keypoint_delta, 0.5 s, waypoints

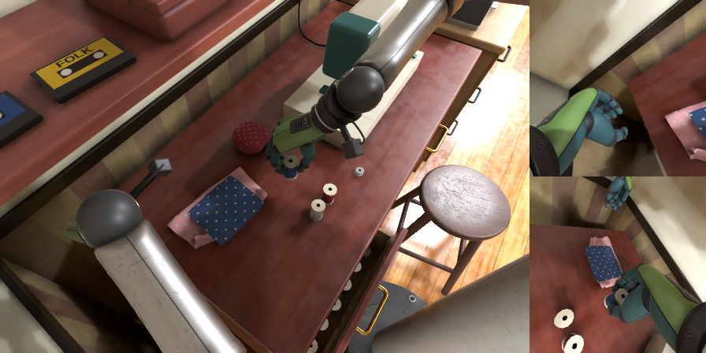R 44 545 383, 1 100 0, -100 1 2, 23, tips 15 25 124, 21 62 126, 4 65 126, -12 57 122, -28 59 109. L -276 541 235, 0 100 0, 85 0 -52, 27, tips 15 -26 124, 21 -68 125, 4 -68 126, -12 -67 122, -27 -70 109. Camera 648, -1 83 55, 100 2 0

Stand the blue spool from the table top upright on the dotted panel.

R409507470483499499514499506t500513497i499493498m500494499r500500500 L500500500504500498497500503t500500500i500500500m500500499r500500500l500500500
